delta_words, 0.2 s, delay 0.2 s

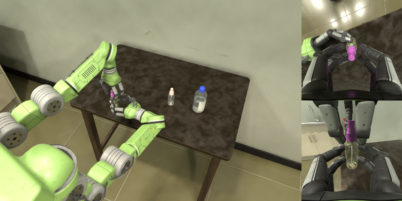R -182 976 868, -82 5 57, 57 0 82, 27, tips 19 -21 146, 18 22 146, -18 21 146, -18 -21 146. L -184 924 875, 0 100 0, -71 0 71, 33, tips 19 24 147, 18 -24 146, -18 -25 147, -18 25 147. Camera 1074, 0 74 67, 100 0 0

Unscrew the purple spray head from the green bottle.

R right 0 close 14t500523490i500466483m500466483r500532486 L left 5 near 3 cw 50 open 1i500499500m500500500r500500500
